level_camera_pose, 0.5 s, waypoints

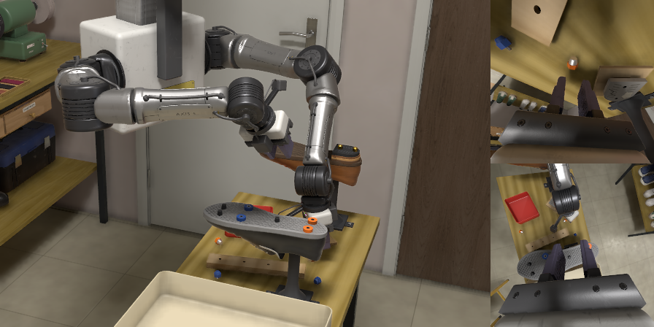R 96 644 1492, 45 77 45, 87 -27 -41, 28. L 219 952 1631, 18 98 4, -19 0 98, 24. Base. Camera 1004, 1 42 91, 100 -3 0
R524661623545577545587473459028 L555738658518598504481500598024 B500500500

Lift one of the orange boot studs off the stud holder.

L556745657501600500474500597014
